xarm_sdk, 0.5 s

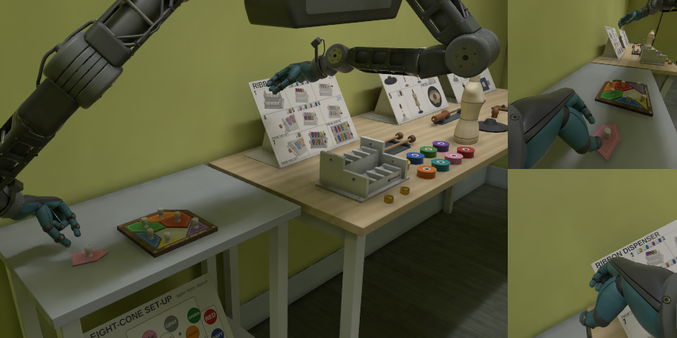R 340 -143 275, 37 76 -54, 90 -44 0, 50, tips 15 14 124, 21 79 125, 4 79 126, -12 80 122. L 225 534 54, -37 -38 -85, -70 71 -1, 15, tips 15 -25 124, 15 -68 126, 6 -43 74, -10 -40 66. Base. Camera -777 756 580, 75 -55 -37, -60 -80 -2
right.set_servo_cartesian([339.7, -143.5, 275.2, 179.6, -57.5, 64.3])
right.set_gripper_position(441)
right.move_thumb(15.0, 14.3, 124.5)
right.move_index(21.0, 79.0, 125.2)
right.move_middle(4.0, 79.2, 125.6)
right.move_ring(-12.5, 80.0, 121.8)
left.set_servo_cartesian([225.0, 534.4, 54.1, -179.6, -32.0, -135.6])
left.set_gripper_position(134)
left.move_thumb(15.0, -25.5, 124.2)
left.move_index(15.4, -68.0, 125.6)
left.move_middle(5.9, -43.3, 73.9)
left.move_ring(-9.8, -40.1, 65.6)
base.move(0.0, 0.0, 0.0)

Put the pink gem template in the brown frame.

right.set_servo_cartesian([339.7, -143.4, 275.2, 179.6, -57.5, 64.3])
right.set_gripper_position(440)
right.move_thumb(15.1, 14.5, 124.8)
right.move_index(21.0, 78.8, 125.9)
right.move_ring(-12.5, 79.8, 121.7)
left.set_servo_cartesian([219.5, 527.7, 45.7, -179.9, -31.9, -135.7])
left.set_gripper_position(132)
left.move_thumb(15.2, -25.8, 124.2)
left.move_index(15.2, -68.1, 125.6)
left.move_middle(5.7, -43.3, 73.9)
left.move_ring(-9.9, -40.5, 65.1)
base.move(0.0, -0.2, 0.0)
